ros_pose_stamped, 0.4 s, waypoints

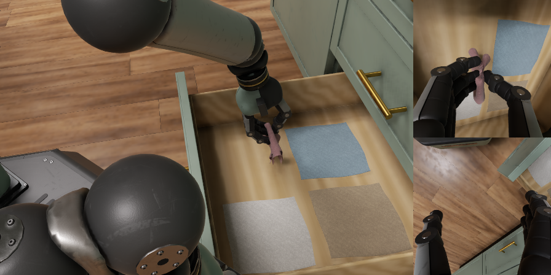R 402 79 413, 0 0 -100, 0 100 0, 126, tips 0 -75 145, 23 74 147, 0 74 147, -23 74 147. L 250 534 232, 20 17 -96, 71 65 26, 0, tips 0 9 144, 23 -11 147, 0 -9 145, -23 -11 147. Camera 526 5 863, -44 51 -74, 80 60 -7
right_pose: {position: {x: 0.4025, y: 0.0786, z: 0.4125}, orientation: {x: 0.000, y: -1.000, z: 0.001, w: 0.001}}
right_gripper: {position: 0.1261}
right_thumb: {thumb_x: 0.0000, thumb_y: -0.0753, thumb_z: 0.1451}
right_index: {index_x: 0.0230, index_y: 0.0736, index_z: 0.1468}
right_middle: {middle_x: 0.0000, middle_y: 0.0736, middle_z: 0.1468}
right_ring: {ring_x: -0.0230, ring_y: 0.0736, ring_z: 0.1468}
left_pose: {position: {x: 0.2496, y: 0.5337, z: 0.2321}, orientation: {x: 0.400, y: 0.907, z: 0.120, w: 0.057}}
left_gripper: {position: 0.0000}
left_thumb: {thumb_x: 0.0000, thumb_y: 0.0085, thumb_z: 0.1435}
left_index: {index_x: 0.0230, index_y: -0.0111, index_z: 0.1468}
left_middle: {middle_x: 0.0000, middle_y: -0.0090, middle_z: 0.1446}
left_ring: {ring_x: -0.0230, ring_y: -0.0113, ring_z: 0.1468}

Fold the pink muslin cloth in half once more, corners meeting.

right_pose: {position: {x: 0.4025, y: 0.0786, z: 0.4125}, orientation: {x: 0.000, y: -1.000, z: 0.001, w: 0.000}}
left_pose: {position: {x: 0.2635, y: 0.5467, z: 0.2314}, orientation: {x: 0.398, y: 0.900, z: 0.163, w: 0.074}}
left_thumb: {thumb_x: 0.0000, thumb_y: 0.0010, thumb_z: 0.1402}
left_index: {index_x: 0.0230, index_y: -0.0115, index_z: 0.1469}
left_middle: {middle_x: 0.0000, middle_y: 0.0014, middle_z: 0.1406}
left_ring: {ring_x: -0.0230, ring_y: -0.0109, ring_z: 0.1462}
